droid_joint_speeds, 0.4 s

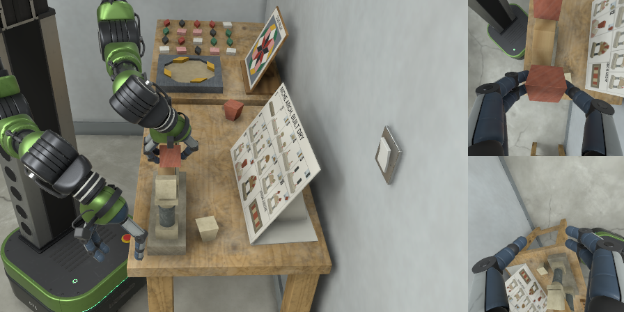R joints 18 25 89 31 -72 139, 692 -352 1016, 22 3 -97, -90 -39 -22, 61, tips 0 -39 145, 12 38 146, -12 38 146. L joints -39 49 54 -45 -109 -121, 586 -81 1042, -26 27 -93, 75 66 -1, 45, tips 0 31 145, 12 -31 146, -12 -31 146. Torso joints 693. Base. Camera 1202 -766 1772, -42 66 -62, 81 58 7

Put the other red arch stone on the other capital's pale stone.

[0.00, 0.00, 0.00, 0.00, 0.00, 0.00, 0.52, 0.000, 0.000, 0.000, 0.000, 0.000, 0.000, 0.000, 0.000, 0.000, -0.01, -0.02, -0.08, 0.01, 0.05, 0.06, 0.76, 0.000, 0.000, 0.000, 0.000, 0.000, 0.000, 0.000, 0.000, 0.000, 0.000, 0.000, 0.000, 0.000]
